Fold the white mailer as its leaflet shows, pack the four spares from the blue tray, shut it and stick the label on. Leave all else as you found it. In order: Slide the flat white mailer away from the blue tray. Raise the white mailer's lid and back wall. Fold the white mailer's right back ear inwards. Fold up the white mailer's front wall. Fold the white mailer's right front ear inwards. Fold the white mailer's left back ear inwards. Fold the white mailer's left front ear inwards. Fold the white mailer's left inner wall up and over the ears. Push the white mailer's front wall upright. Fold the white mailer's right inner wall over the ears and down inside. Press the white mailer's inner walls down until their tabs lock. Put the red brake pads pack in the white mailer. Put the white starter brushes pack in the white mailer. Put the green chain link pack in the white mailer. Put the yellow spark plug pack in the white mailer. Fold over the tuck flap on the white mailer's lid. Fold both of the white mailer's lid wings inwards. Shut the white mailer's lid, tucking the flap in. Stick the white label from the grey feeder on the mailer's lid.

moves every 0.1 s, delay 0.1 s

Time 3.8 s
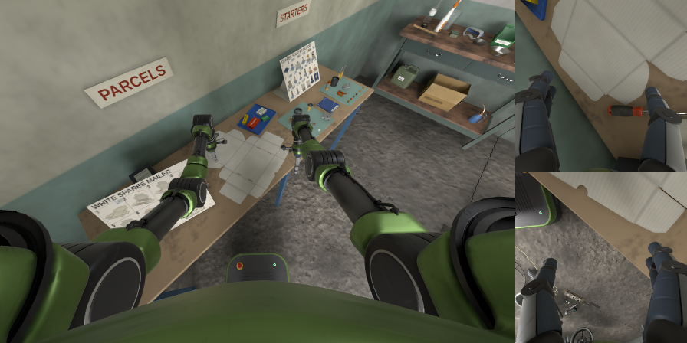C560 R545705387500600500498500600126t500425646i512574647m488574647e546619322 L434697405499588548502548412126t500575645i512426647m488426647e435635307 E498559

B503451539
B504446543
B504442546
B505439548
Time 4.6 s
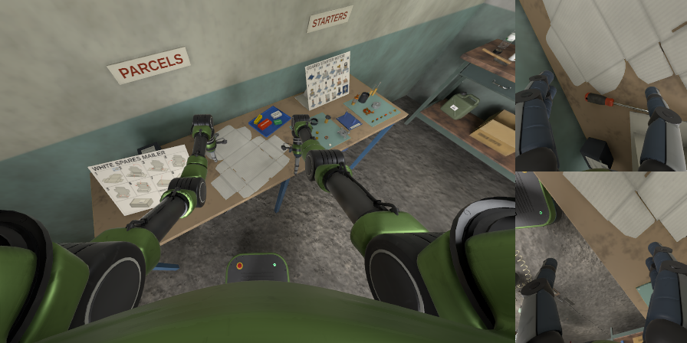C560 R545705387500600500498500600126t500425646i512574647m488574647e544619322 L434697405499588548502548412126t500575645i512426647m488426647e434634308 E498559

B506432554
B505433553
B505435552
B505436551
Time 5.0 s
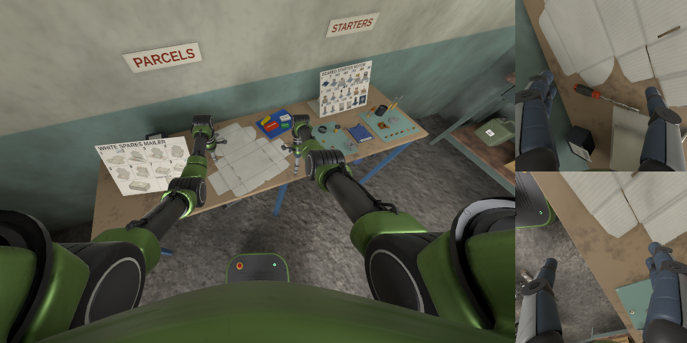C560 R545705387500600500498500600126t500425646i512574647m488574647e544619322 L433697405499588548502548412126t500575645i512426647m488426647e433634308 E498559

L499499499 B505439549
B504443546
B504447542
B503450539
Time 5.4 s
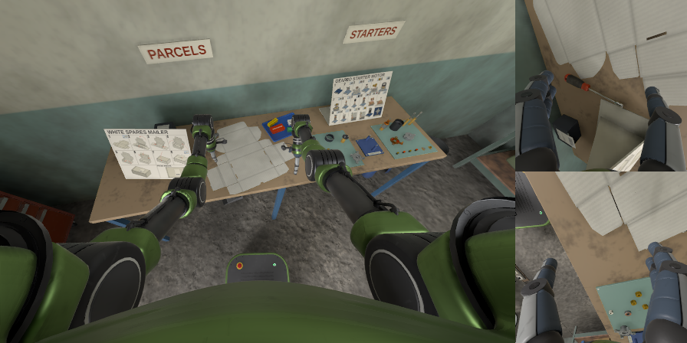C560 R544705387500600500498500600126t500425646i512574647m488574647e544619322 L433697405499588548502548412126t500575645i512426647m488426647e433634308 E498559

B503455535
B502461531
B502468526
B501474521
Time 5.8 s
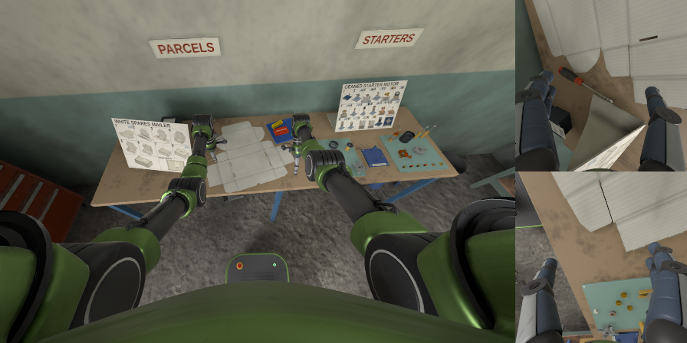C560 R544706387500600500498500600126t500425646i512574647m488574647e544619322 L433697405499588548502548412126t500575645i512426647m488426647e434634307 E498559

B501480516
B500486511
B500493506
hold
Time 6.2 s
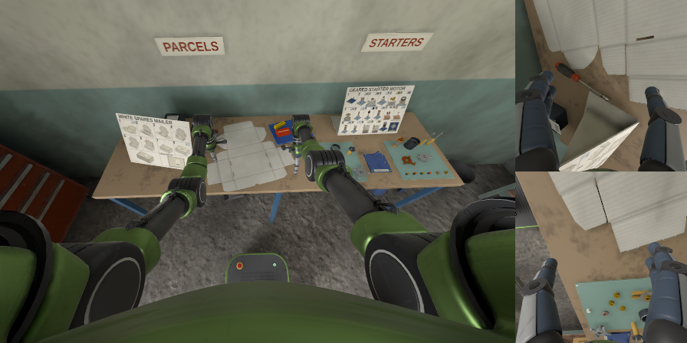C560 R544705387500600500498500600126t500425646i512574647m488574647e545619322 L433697405499588548502548412126t500575645i512426647m488426647e435634307 E498559

hold
hold
hold
hold
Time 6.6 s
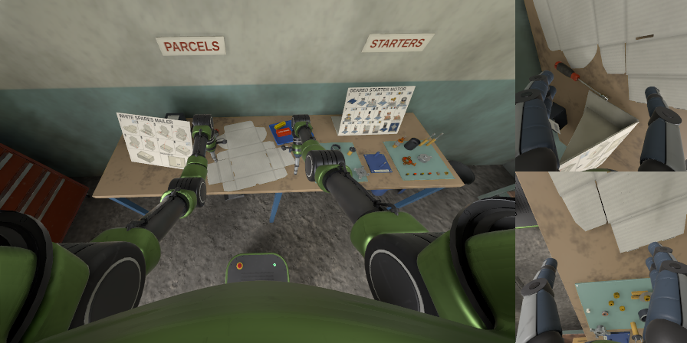C560 R545705387500600500498500600126t500425646i512574647m488574647e547619323 L434697405499588548502548412126t500575645i512426647m488426647e436634307 E498559

hold
E502494
E505481
E507471
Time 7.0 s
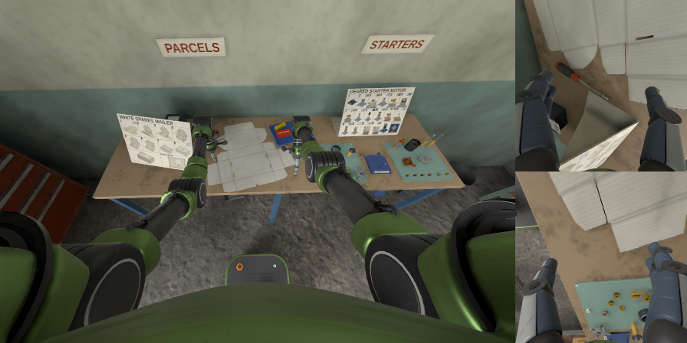C559 R545706386500600500498500600126t500425646i512574647m488574647e546619322 L434697405499588548501548412126t500575645i512426647m488426647e436635307 E499559

E506474
hold
hold
hold
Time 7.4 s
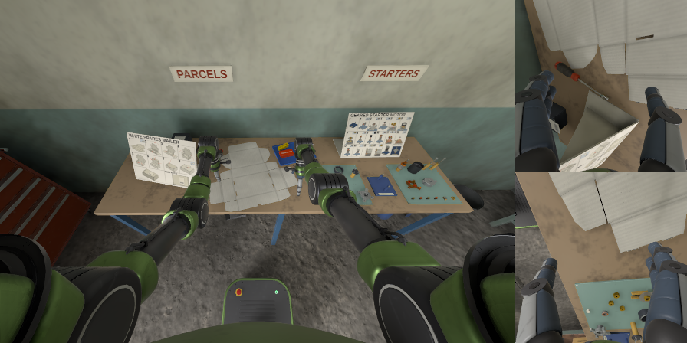C554 R549707384500600500501500600126t500425646i512574647m488574647e549621320 L438699405500588548499548412126t500575645i512426647m488426647e438636307 E500553

hold
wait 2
R498500499503503502500t500502500i500498500m500498500 L501498496501497498500t500497500i500503500m500503500
R496501502505507504500t500511500i500489500m500489500 L502496495502493495500t500489500i500511500m500511500
R492504507508512507500t500512500i500488500m500488500 L501496494503487492500t500488500i500512500m500512500
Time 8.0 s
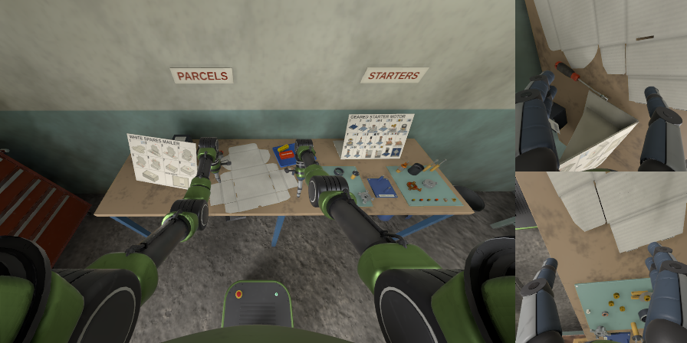C553 R549708384499600501502499600126t500427646i512572647m488572647e549622319 L439699405500588548501548412126t500573646i512428647m488428647e438637306 E500553

R489505513510515509500t500511499i500489499m500489499 L501496495503483490500t500489500i500511500m500511500
R487505517511518510500t500510499i500490499m500490499 L500496496503481488500t500489500i500511500m500511500
R487503519510520511500t500511500i500489500m500489500 L500496497503481487500t500489500i500511500m500511500
R488499520509521511500t500512500i500488500m500488500 L499495498503480486500t500489500i500511500m500511500
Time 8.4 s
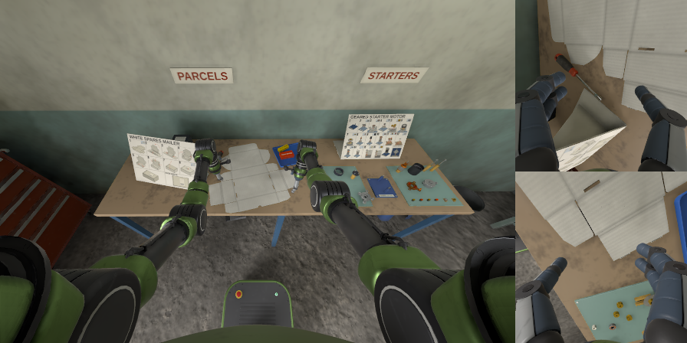C553 R545710389491599512520490597097t500442645i512556646m488556646e550625317 L439698404501586551523550416096t500557646i512444647m488444647e436639303 E500553

R489496520507521511500t500512500i500488500m500488500 L500494498503480486500t500489500i500511500m500511500
R489491520506521512500t500512500i500488500m500488500 L500494497502480486500t500489500i500511500m500511500
R490487520505521512500t500512500i500488500m500488500 L499493498502480486500t500489500i500511500m500511500
R490483520504521513500t500512500i500488500m500488500 L499491499501480486500t500489500i500512500m500512500
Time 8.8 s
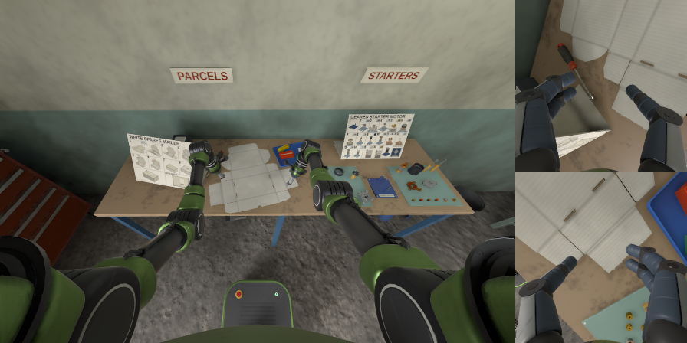C553 R541708397483596523544486589067t500457645i512542647m488542647e553625317 L439696403502584554548546426069t500544646i512457647m488457647e434642300 E500553

R490479521503521513500t500512500i500488500m500488500 L499490500501481486500t500488500i500512500m500512500
R489474522502521514500t500506499i500496499m500496499 L499489501501481486500t500497499i500502499m500502499
R489469524501521514500t500502500i500498500m500498500 L498488501501480486500t500489497i500508498m500508498
R488464527501520515500t500505499i500496499m500496499 L498488502500480486500t500498500i500502500m500502500
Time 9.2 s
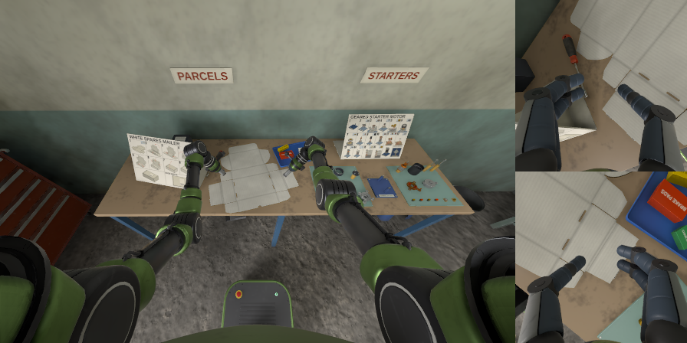C553 R538702404476592531565492575045t500469645i512531646m488531646e555624317 L439693404503583555570538439049t500533645i512467646m488467646e433644298 E500553

R487460530501520515500t500512497i500490498m500490498 L498487502500480486500t500490498i500508499m500508499
R486457533502520515500t500501500i500499500m500499500 L498485503500480487500t500500501i500501501m500501501
R484454535502520514500t500506499i500495500m500495500 L497484503500480487500t500495500i500504500m500504500
R483451538503521514500t500495502i500503502m500503502 L497482503501480487500t500503502i500499501m500499501
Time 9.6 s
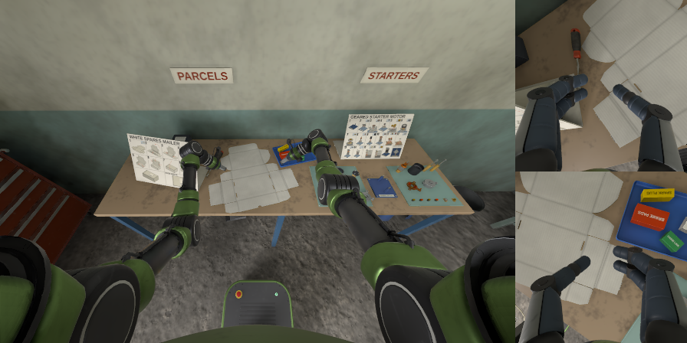C553 R533689415469587538581503559034t500475644i512526645m488526645e556620320 L438689405503583556587525457037t500527645i512473646m488473646e431645296 E500553

R482451538502520513500i500502501m500502501 L497482503501480486500
R485457532502517512500 L498481503501481486500t500503500
R488466524502513509500 L498480503501481486500
R494479513501508506500 L498478502501481485500
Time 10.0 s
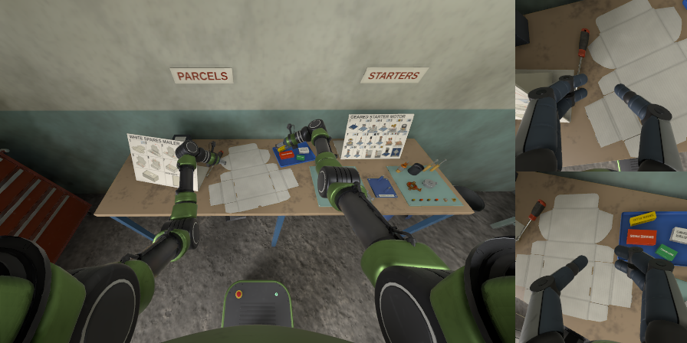C553 R528675428466582547590514540039t500472646i512527647m488527647e555615323 L437683407503582557597511478039t500528646i512473647m488473647e430646293 E500553

R497489505 L499476502501481485500
L499476501501481485500
L500476501501482485500
L500479500501485487500
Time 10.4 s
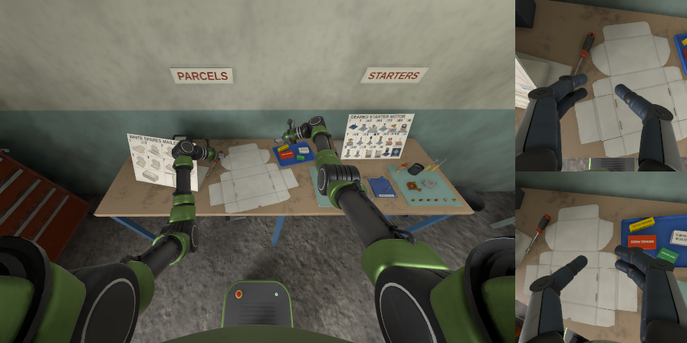C553 R527671431466580549592517536039t500471646i512528647m488528647e555613324 L437676408504581558600495500039t500529645i512472647m488472647e430648291 E500553

L500483500501489489500
L500489499
hold
L500498499500498499500
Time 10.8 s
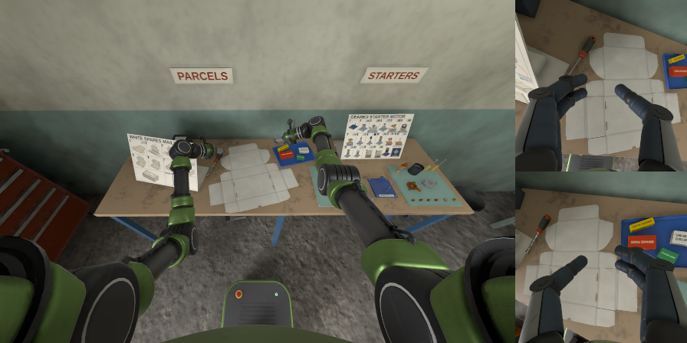C553 R527671431466580549592517536039t500471646i512528647m488528647e555613324 L437671408507580559598483511039t500529645i512472647m488472647e430649289 E500553

L500499499
hold
hold
hold
hold
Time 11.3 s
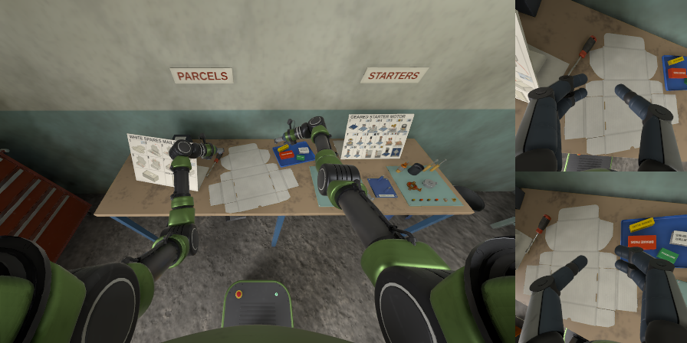C553 R527671431466580549592517536039t500471646i512528647m488528647e555613324 L437671408506580559598483513039t500529645i512472647m488472647e430649289 E500553

hold
L500499498
hold
hold
L500498498
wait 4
R500501497e500499501 L500502499
R500506497e500505502 L500507499e500506502
R500514497e500512502 L500514499e500514502
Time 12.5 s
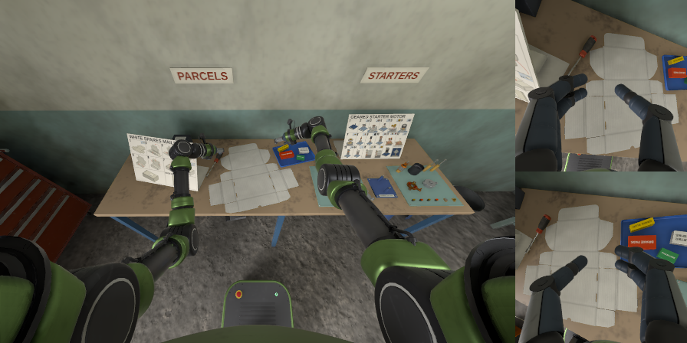C553 R527671431466580549592517536039t500471646i512528647m488528647e555613324 L437671408506580559598483513039t500529645i512472647m488472647e430649289 E500553

R500521498e500518502 L500521499e500521502
R500528498e500522503 L500528499e500526502
R500533498e500522504 L500534499e500529501
R500533498e500522504 L500534499e500529501
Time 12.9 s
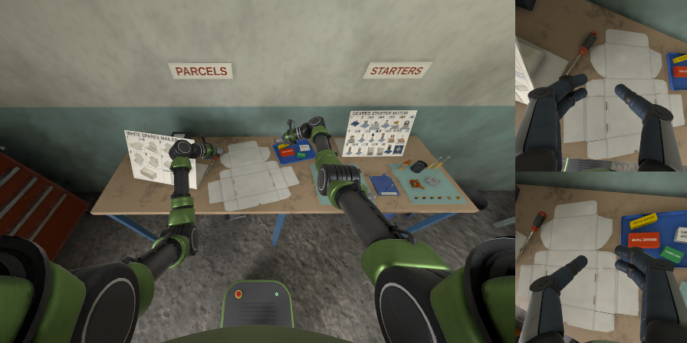C553 R527671431466580549592517536039t500471646i512528647m488528647e555612324 L437671408506580559598483513039t500529645i512472647m488472647e430648289 E500553

R500532498e500523504 L500533498e500529501
R500529497e500525503 L500530498e500528502
R500528497e500525502 L501529498e500528502
R500527497e500525502 L501528499e500527502
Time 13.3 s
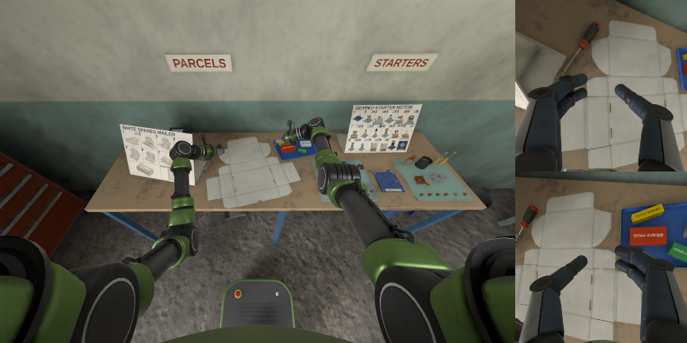C553 R527673431466580549592517536039t500471646i512528647m488528647e555611325 L437672408506580559598483513039t500529645i512472647m488472647e430648289 E500553

R500527497e500524502 L500528499e500527503
R500527498e500524502 L500527499e500527503
R500527498e500525502 L500528499e500527502
R500527498e500525502 L500528499e500528502
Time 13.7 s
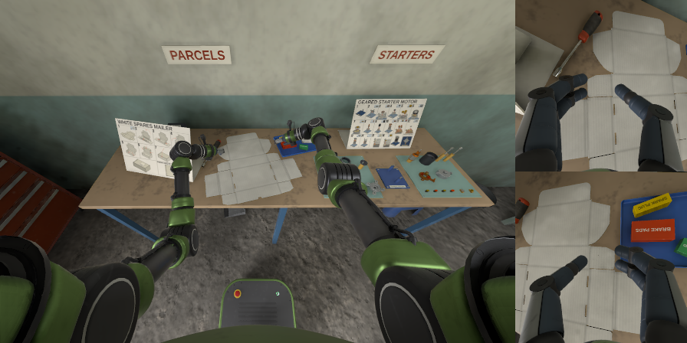C553 R527673431466580549592517536039t500471646i512528647m488528647e555611325 L437672408506580559598483513039t500529645i512472647m488472647e430648289 E500553

R500528497e500526502 L500529499e500528502
R500528497e500525502 L500529499e500528502
R500528497e500525502 L500528499e500527502
R500524498e500526501 L500524499e500527503
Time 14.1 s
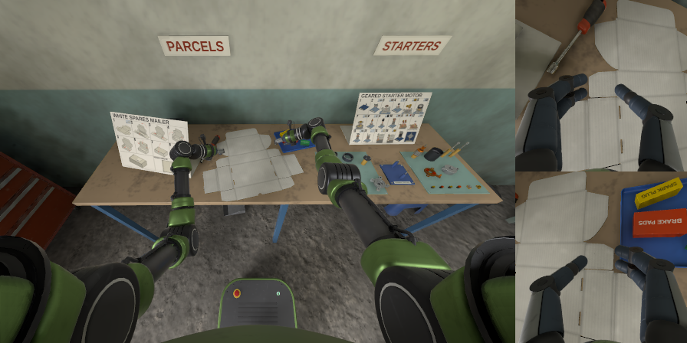C553 R527672431466580549592517536039t500471646i512528647m488528647e555611325 L437672408506580559598483513039t500529645i512472647m488472647e430648289 E500553

R500518498e500526500 L500519499e499524503
R500511498 L500511499
hold
R500500497
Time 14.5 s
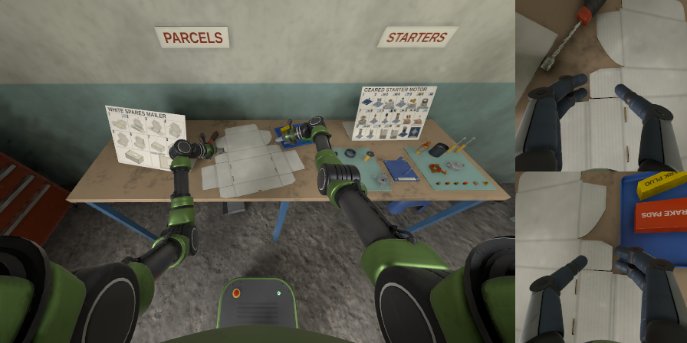C553 R527671431466580549592517536039t500471646i512528647m488528647e555613324 L437671408506580559598483513039t500529645i512472647m488472647e430649289 E500553

hold
hold
hold
R500500498501501500500 L500501499
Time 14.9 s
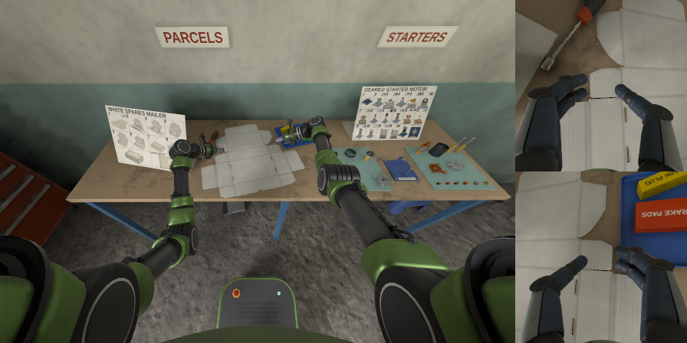C553 R527671431466580549592517536039t500471646i512528647m488528647e555613325 L437671408506580559598483513039t500529645i512472647m488472647e430649289 E500553

R498503495504502499500 L501504499
R497508492509503499500 L501508498
R495514488515505498500 L502513497501501500500
R494518487519506498500 L502518497
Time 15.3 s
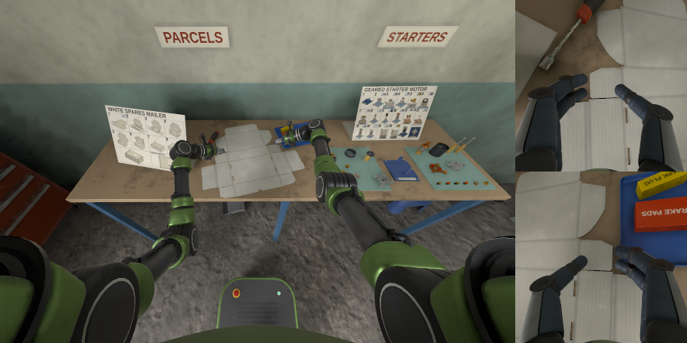C553 R526673430468576556593513534039t500471646i512528647m488528647e554623318 L437673408506580559598483513039t500529645i512472647m488472647e430649288 E500553

R495521488517506498500 L502521497
R497522491512504498500 L502521498
R499519495507503499500 L503518498
R499515498 L503514498
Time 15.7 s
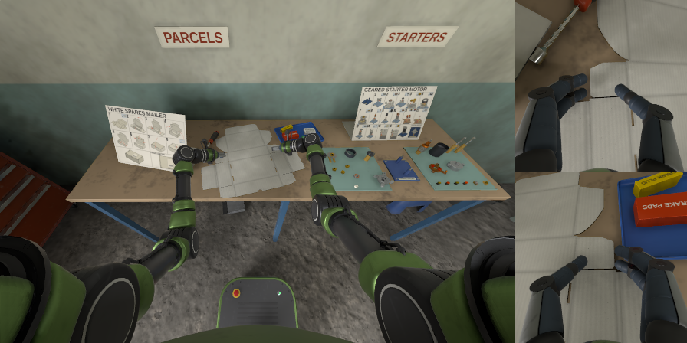C553 R525679428473568568595506531039t500471646i512528647m488528647e552634309 L437679407507580560598483512039t500529645i512472647m488472647e430650288 E500553

R500509498 L505508496
R500504496 L507504493
R500502492 L507503490
R501502486 L505503487499501500500
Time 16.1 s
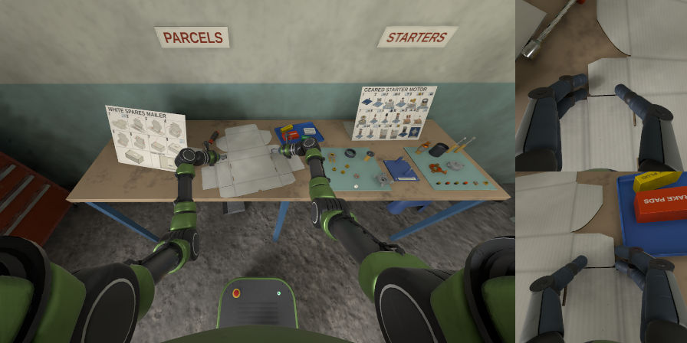C553 R525682427474566570595506530039t500471646i512528647m488528646e552636307 L439681407506580560598483512039t500529645i512472647m488473647e431651286 E500553

R502502479499501500500m500501500 L503502484499502500500m500499500
R503502473498502500500 L502502480499503500500
R504501469496502501500 L502502478500503499500
R504501466495502501500 L502502477500503499500m500497501
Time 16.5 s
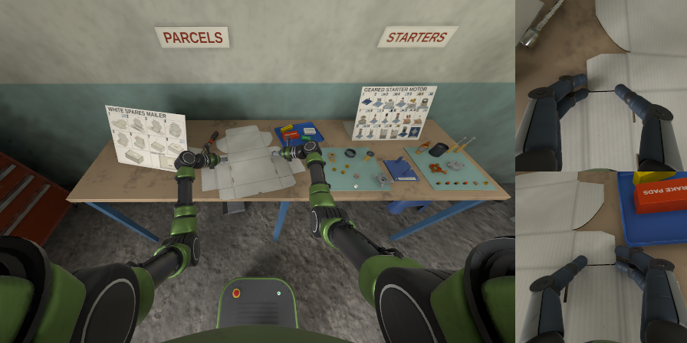C553 R525682421475567570596505529039t500471646i512528647m488528646e551640302 L440681402507580560598484510038t500529645i512472647m488474646e431652283 E500553

R505501466494502501500 L502502478500504499500
R505501466493502501500 L502502478499504500500m500496501
R505501466493503502500 L502502479499505500500m500496501
R506501465493503502500 L503502479499505500500
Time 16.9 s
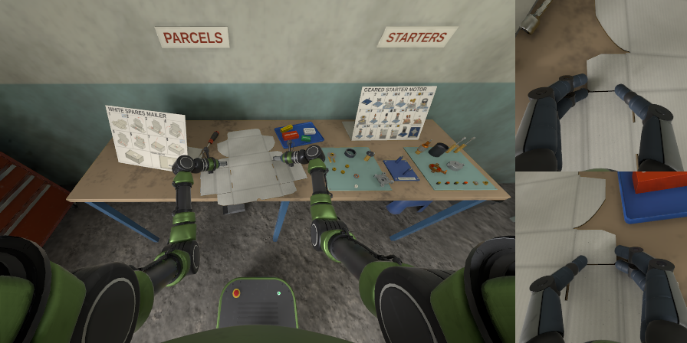C553 R527682411476570567596508527039t500471646i512528647m488528646e551647293 L440681395510580560598483505039t500529645i512472647m488474646e432655278 E500553

R506501464493503502500m500500501 L503502479499505500500m500495501
R507501464492503502500 L504502479499505499500
R508501464492503502500 L505502479499505499500
R509501464493504502500 L506502480499505499500m500496502
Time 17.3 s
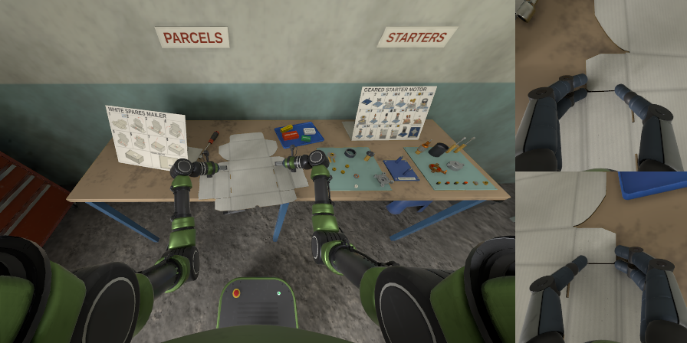C553 R529681400477574563597511523039t500471646i512528647m488527647e551652285 L442681389513580559599484500039t500529645i512472647m488472646e432656274 E500553

R511501463493504502500 L508502480499506500500
R513501463493504502500m500502501 L511503480499506500500
R516501463494504502500m500503501 L515503480499506499500
R518501464495504502500 L518503480499506499500
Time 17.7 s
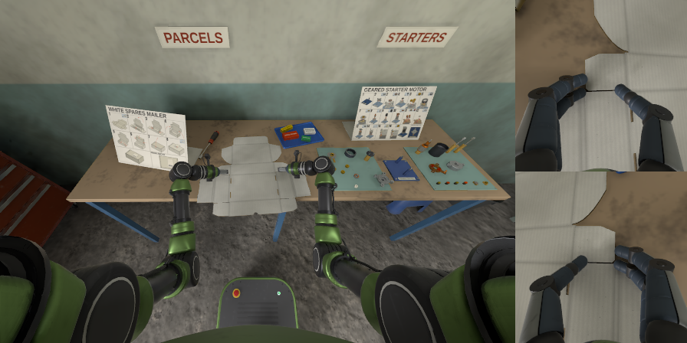C553 R532681389478578558597515518038t500471646i512528647m488526647e552655276 L444681384517580558598484494040t500529645i512472647m488470647e433657270 E500553

R518502469496504501500m500504500 L518503483499505499500m500499501
R516501476497504501500t500497500i500503500m500508500 L516502487m500501500
R511498485t500494500i500506500m500513500 L509495493499502499500
R506494494t500494500i500506500m500514501 L505488496500502499500t500505501i500495500m500498500
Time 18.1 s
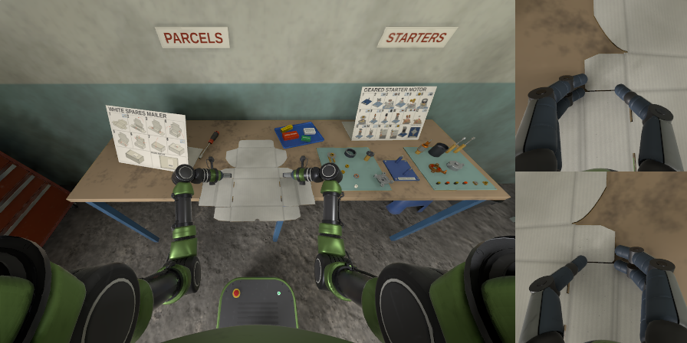C553 R538681380479580557598517513041t500470646i512529647m488527646e552658268 L449681379520580557598484489041t500529645i512472647m488469647e434658267 E500553

R503488501498501504500m500512500 L511487486505502501500t500510501i500490500m500491500
R502483507497502509500 L520490471510502503500t500509500m500492499
R501481512496503514500m500499500 L529496457513502505500m500495499
R501484516494503518500m500495500 L533498452515503505500i500497500
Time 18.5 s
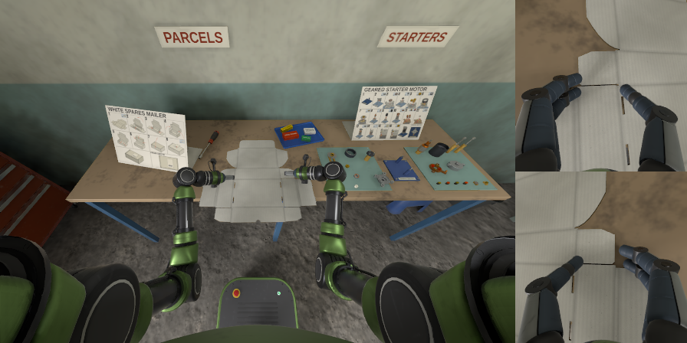C553 R539678380476580555597522510055t500465646i512534647m488540646e553658268 L454678373520577561598486486057t500537646i512464647m488463647e435659261 E500553

R500488519493504520500m500494500 L534499451515503506500t500501500
R500492522493504522500 L534500451516503506500
R499495523493504522500 L533500451516503506500
R499496523493504522500 L533500450516504505500
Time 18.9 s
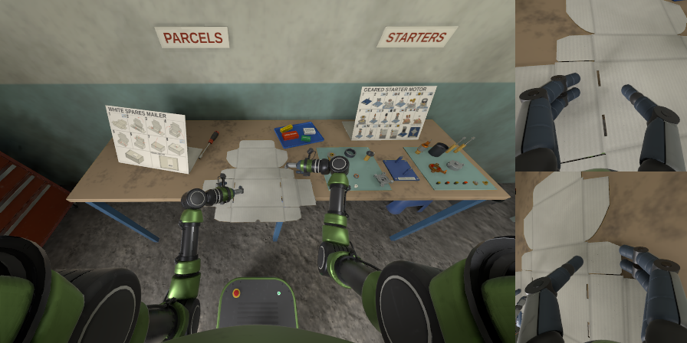C553 R538674388458576550588547503052t500465646i512534647m488535646e556654278 L466678356516565574598497481060t500539646i512462647m488462647e437661234 E500553

R500496522493505522500 L533500450516504505500
R500496522493505521500 L534500450515504506500
R500497522493505521500 L534500450515503506500
R500498523493504521500 L532500452515503505500
